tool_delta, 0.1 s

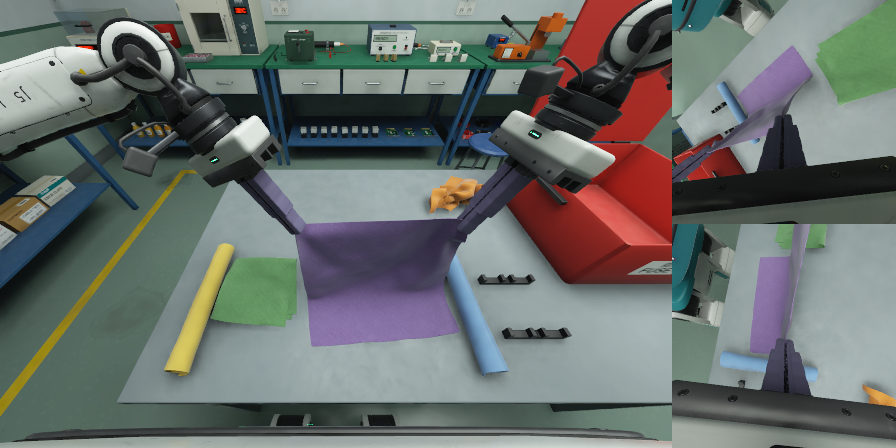R 221 284 255, -35 93 -11, -4 11 99, 2. L -70 285 253, 49 86 -11, -79 50 35, 2. Base. Head 0 48. Camera 1299, 0 74 67, 100 0 0

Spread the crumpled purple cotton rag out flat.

R490535523499500500499 L472525521500500493498 B500500500
